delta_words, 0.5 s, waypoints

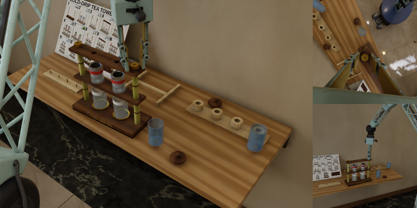R -78 653 1040, 0 100 0, -96 0 -29, 44. Base. Camera 957, 0 63 78, 100 0 0

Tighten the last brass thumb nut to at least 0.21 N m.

R right 0 tipaway 0 close 26 B500500500
